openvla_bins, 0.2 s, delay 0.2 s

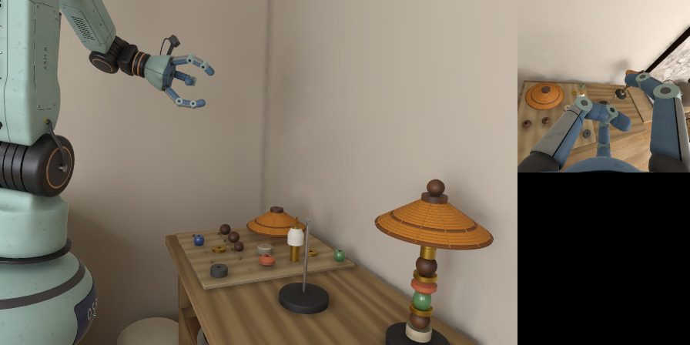R -131 -214 978, 95 32 2, -7 27 -96, 60, tips 0 28 102, 37 22 147, -37 22 147. Base. Camera 1265, 3 -98 -19

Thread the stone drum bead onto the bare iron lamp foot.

132 145 125 148 138 147 107 128 128 128 128 128 128 128 128 128 128 128 128
